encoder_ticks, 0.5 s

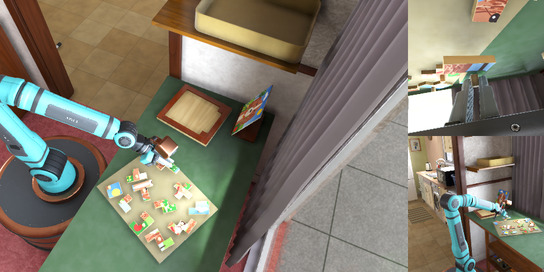R joints -1 -13 130 -23 14 27, 654 -9 73, 76 -8 -65, 10 99 0, 10. Camera 783 -594 1239, 0 54 -84, 99 13 8
2034,1904,3527,1781,2208,2359,10

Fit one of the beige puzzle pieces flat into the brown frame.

1893,1950,3452,1596,2286,2606,0
